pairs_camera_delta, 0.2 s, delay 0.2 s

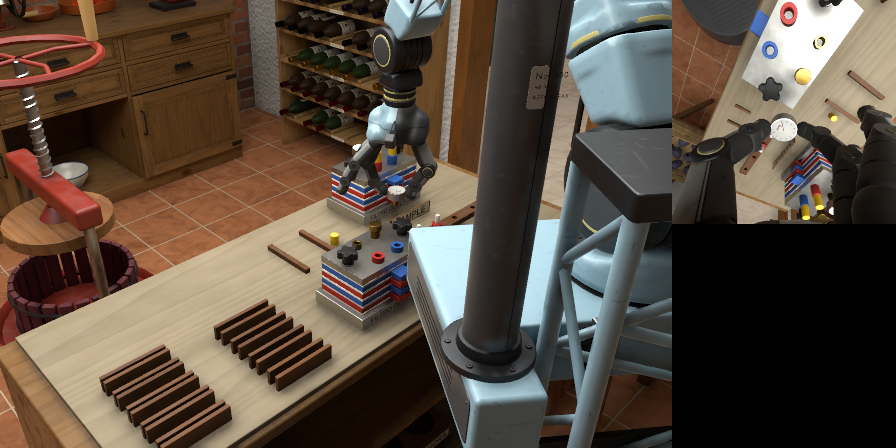R 119 -73 1310, 2 86 51, -95 -14 26, 32, tips 0 -29 176, 30 103 172, 0 26 178, -30 102 172. Base. Camera 810, -1 -86 -51

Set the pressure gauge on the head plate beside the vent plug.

position x=-61 y=+23 z=-70 rotation rx=-0.4 ry=-0.1 rz=+0.0 grip=-15 thumb thumb_x=+0 thumb_y=+6 thumb_z=-2 index index_x=+0 index_y=-6 index_z=+3 middle middle_x=+0 middle_y=-10 middle_z=-3 ring ring_x=+0 ring_y=-8 ring_z=+4 | base forward=+0 left=+0 turn_left=+0.0
